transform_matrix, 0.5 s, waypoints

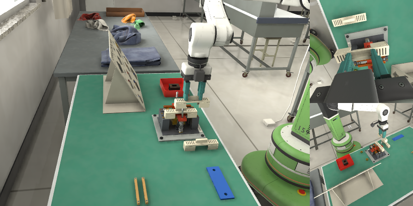R 840 -31 188, 0 0 -100, 93 -36 1, 43. Base. Camera 1410 636 639, -46 -74 -49, -86 50 4
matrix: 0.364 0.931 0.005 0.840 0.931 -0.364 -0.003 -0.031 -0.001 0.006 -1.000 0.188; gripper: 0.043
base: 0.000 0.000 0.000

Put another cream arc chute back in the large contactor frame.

matrix: 0.365 0.931 0.004 0.834 0.931 -0.365 -0.005 -0.109 -0.003 0.006 -1.000 0.162; gripper: 0.033
